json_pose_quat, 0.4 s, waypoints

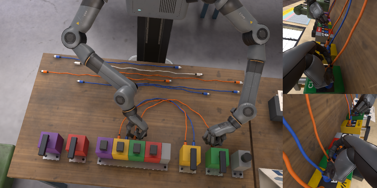R 662 -40 41, 68 -21 -70, 13 98 -16, 2, tips 17 32 107, 25 56 109, 6 45 64, -14 43 56. L 657 313 44, 68 -8 -73, -12 97 -22, 1, tips 16 -32 108, 25 -56 110, 6 -45 63, -14 -43 57. Base. Camera 992 -3 1234, -43 -2 -90, -10 99 2
{"right": {"position": [0.662, -0.040, 0.041], "rotation": [0.374, 0.030, 0.921, -0.102], "gripper": 0.002, "thumb": [0.017, 0.032, 0.107], "index": [0.025, 0.056, 0.109], "middle": [0.006, 0.045, 0.064], "ring": [-0.014, 0.043, 0.056]}, "left": {"position": [0.657, 0.313, 0.044], "rotation": [0.356, -0.095, 0.926, -0.080], "gripper": 0.001, "thumb": [0.016, -0.032, 0.108], "index": [0.025, -0.056, 0.110], "middle": [0.006, -0.045, 0.063], "ring": [-0.014, -0.043, 0.057]}, "base": [0.000, 0.000, 0.000]}

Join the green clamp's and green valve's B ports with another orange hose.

{"right": {"position": [0.671, -0.040, 0.044], "rotation": [0.379, 0.016, 0.921, -0.094], "gripper": 0.000, "thumb": [0.023, 0.064, 0.087], "index": [0.023, 0.028, 0.083], "ring": [-0.013, 0.042, 0.056]}, "left": {"position": [0.668, 0.311, 0.043], "rotation": [0.359, -0.115, 0.923, -0.075], "gripper": 0.000, "thumb": [0.024, -0.064, 0.086], "index": [0.023, -0.027, 0.083], "middle": [0.006, -0.045, 0.064], "ring": [-0.014, -0.042, 0.056]}}
